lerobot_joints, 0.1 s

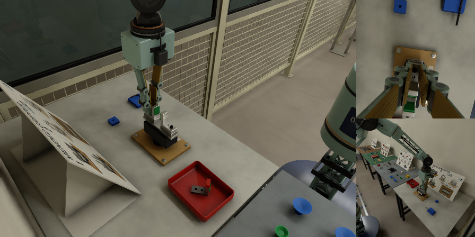R joints 32 46 86 0 47 -123, 774 -472 127, 0 -1 -100, -100 -1 0, 14. Torso joints 157. Camera 1172 62 635, -53 -55 -64, -73 68 3
{"j1.pos": 32.4, "j2.pos": 46.4, "j3.pos": 86.1, "j4.pos": -0.2, "j5.pos": 47.0, "j6.pos": -123.0, "grip.pos": 8, "t1.pos": 156.9}

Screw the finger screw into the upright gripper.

{"j1.pos": 33.1, "j2.pos": 47.4, "j3.pos": 83.6, "j4.pos": -0.2, "j5.pos": 48.9, "j6.pos": -123.7, "grip.pos": 7, "t1.pos": 157.0}
